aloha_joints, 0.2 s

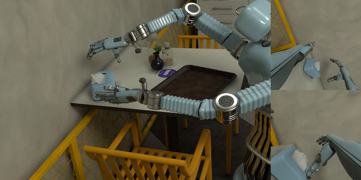R joints -25 130 36 80 64 -45 51, 693 -529 203, 8 -40 -91, 91 -34 23, 108, tips 17 23 127, 27 178 116, 6 181 123, -14 179 114, -37 171 86. L joints 96 15 -58 49 142 -20 45, 710 -304 173, -38 -87 30, -82 47 33, 54, tips 57 -140 61, 29 -204 87, 5 -218 92, -20 -206 88, -44 -175 77. Torso joints 179. Camera 1143 1069 871, -30 -83 -47, -91 40 -12
[1.676, 0.262, -1.006, 0.860, 2.471, -0.345, 0.783, 0.50, 0.057, -0.140, 0.061, 0.029, -0.204, 0.087, 0.005, -0.218, 0.092, -0.020, -0.206, 0.088, -0.044, -0.175, 0.077, -0.438, 2.265, 0.637, 1.402, 1.111, -0.786, 0.891, 1.00, 0.017, 0.023, 0.127, 0.027, 0.178, 0.116, 0.006, 0.181, 0.123, -0.014, 0.179, 0.114, -0.037, 0.171, 0.086, 0.179]

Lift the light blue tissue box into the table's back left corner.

done
